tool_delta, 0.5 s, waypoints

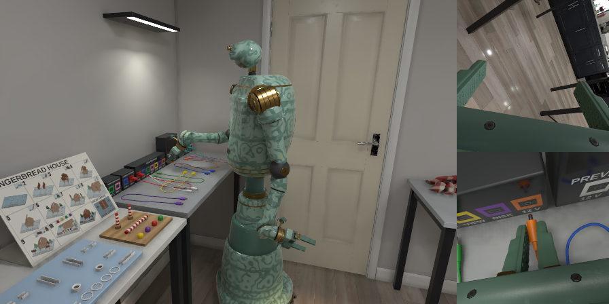R -374 526 1740, -61 77 19, 30 0 96, 11. L 366 746 1137, 94 32 -14, 14 -72 -68, 110. Base. Camera 1437, 0 26 97, 100 -1 0

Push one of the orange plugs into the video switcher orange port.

R507501505500500500489 L500500500 B500500500
